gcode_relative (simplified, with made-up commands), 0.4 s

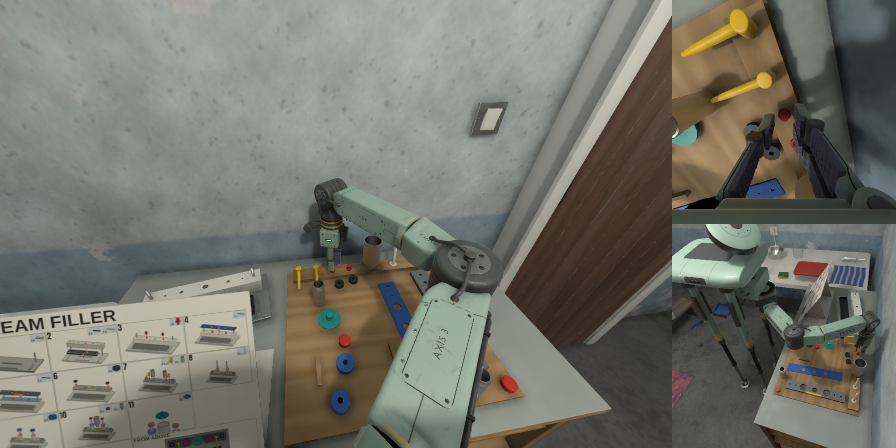R 795 -85 842, 0 0 -100, 94 -35 0, 24. Base. Head -9 34. Camera 244 -13 1361, 82 -12 -55, -15 -99 0

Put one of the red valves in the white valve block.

G91 G1 X0.1 Y-0.1 Z-12.3
